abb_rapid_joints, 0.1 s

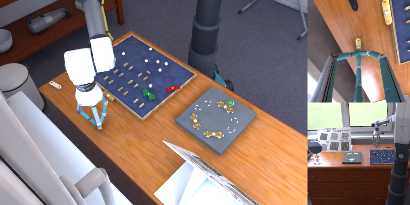R joints 10 62 -23 67 68 -69 -69, 388 -699 18, 1 0 -100, 52 85 0, 0, tips 0 -6 199, 7 4 199, -5 3 199. Torso joints 548. Base. Camera 998 -736 837, -58 24 -78, 42 91 -3
MoveAbsJ [9.6,62.0,-23.3,66.8,67.6,-68.5,-69.4], vmax, fine, tool0;
g_MoveTo 0.4;
Set_thumb [0.0,-6.5,199.1];
Set_index [6.6,3.9,199.1];
Set_middle [-4.9,2.8,199.2];
Set_torso [547.7];
Set_base [0.0,0.0,0.0];

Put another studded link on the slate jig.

g_MoveTo 0.0;
Set_thumb [0.0,-0.9,197.1];
Set_index [-1.7,-0.8,196.2];
Set_middle [3.3,-1.7,195.6];
Set_base [-0.1,0.0,0.0];
